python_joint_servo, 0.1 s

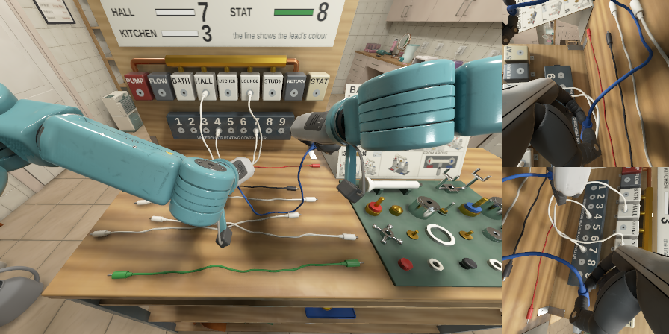R joints 142 40 -109 132 59 -73 39, 516 -146 200, 52 -46 -72, 68 73 3, 3, tips 18 34 107, 18 58 108, 7 45 62. L joints 118 22 -103 130 40 -89 50, 504 61 108, 54 44 -72, -66 75 -5, 3, tips 18 -34 107, 18 -58 108, 7 -45 62. Torso joints 204. Base. Head 0 41. Camera 197 0 414, 75 0 -66, 0 -100 0
right.servo_j([2.478, 0.691, -1.903, 2.310, 1.033, -1.283, 0.679])
right.gripper.move(0.003)
right.move_thumb(0.018, 0.034, 0.107)
right.move_index(0.018, 0.058, 0.108)
right.move_middle(0.007, 0.045, 0.062)
left.servo_j([2.052, 0.391, -1.796, 2.269, 0.698, -1.560, 0.877])
left.gripper.move(0.003)
left.move_thumb(0.018, -0.034, 0.107)
left.move_index(0.018, -0.058, 0.108)
left.move_middle(0.007, -0.045, 0.062)
torso.move(0.204)
base.move(0.000, 0.000, 0.000)
head.move(0.001, 0.722)

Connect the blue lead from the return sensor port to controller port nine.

right.servo_j([2.482, 0.790, -1.890, 2.248, 1.086, -1.091, 0.428])
right.gripper.move(0.000)
right.move_thumb(0.020, 0.056, 0.093)
right.move_index(0.023, 0.038, 0.093)
left.servo_j([2.042, 0.305, -1.772, 2.175, 0.680, -1.417, 0.792])
left.gripper.move(0.000)
left.move_thumb(0.020, -0.052, 0.096)
left.move_index(0.022, -0.041, 0.096)
